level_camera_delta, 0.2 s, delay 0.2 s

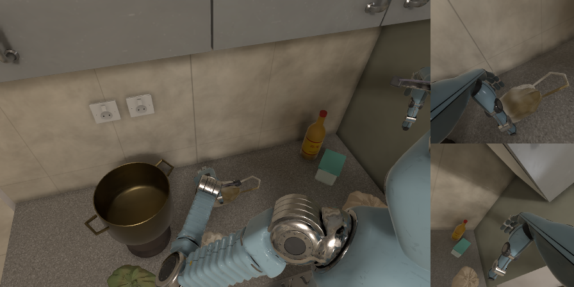R 465 453 533, 0 100 0, 48 0 88, 108, tips 16 23 126, 25 155 127, 7 155 127, -11 156 122, -28 156 103. L 6 957 638, 29 95 -11, 28 -19 -94, 108, tips 16 -25 127, 25 -153 128, 7 -154 127, -11 -153 122, -28 -155 104. Camera 1064, 0 74 67, 100 0 0

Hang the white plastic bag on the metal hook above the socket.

R500500500 L525544513499500497498t500496500i500504501m500503500r500500500l500500500
